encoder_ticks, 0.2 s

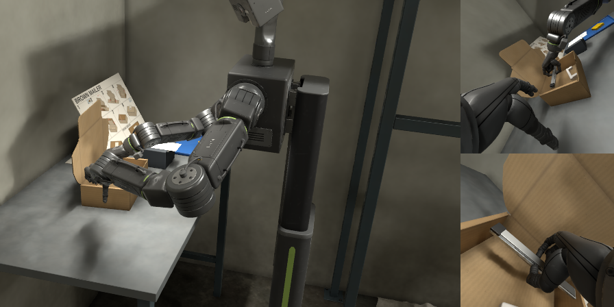R joints 37 17 -62 96 -1 -69 57, 546 13 930, 23 3 -97, 96 16 23, 7, tips 15 25 90, 16 51 92, 5 38 52, -9 35 47, -18 35 43. L joints 14 70 -31 113 100 -33 -41, 465 237 1002, 21 -28 -94, -57 75 -35, 81, tips 12 11 103, 20 -89 104, 6 -89 105, -9 -34 56, -18 -33 51. Torso joints 830. Base. Camera -125 1455 1699, 16 -91 -39, -98 -20 7
2468,2236,1337,3142,2037,1263,2700,7,15,25,90,16,51,92,5,38,52,-9,35,47,-18,35,43,2203,2844,1700,3332,3182,1675,1580,81,12,11,103,20,-89,104,6,-89,105,-9,-34,56,-18,-33,51,830,0,0,2048

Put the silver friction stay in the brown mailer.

2456,2211,1326,3039,2056,1321,2696,0,16,34,86,17,42,87,5,38,52,-8,35,47,-18,34,44,2203,2844,1701,3331,3185,1675,1578,81,13,10,104,20,-89,104,6,-90,105,-9,-34,56,-18,-33,51,830,0,0,2048
